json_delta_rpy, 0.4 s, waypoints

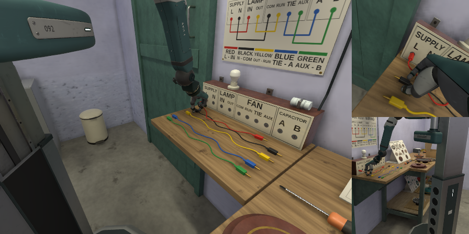R 462 445 15, -11 22 -97, 89 46 0, 11, tips 15 28 124, 15 65 125, 7 44 74. Base. Camera 339 -325 368, 2 89 -45, 100 -3 -2

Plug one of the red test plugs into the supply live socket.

{"arm": {"position": {"x": 0.2, "y": -0.1, "z": -0.1}, "grip": 0.04, "thumb": {"thumb_x": 0.0, "thumb_y": 5.0, "thumb_z": 0.0}, "index": {"index_x": 0.0, "index_y": -4.0, "index_z": 0.0}, "middle": {"middle_x": 0.0, "middle_y": 0.1, "middle_z": 0.2}}, "base": {"forward": 0.1, "left": 0.0, "turn_left": 0.0}}
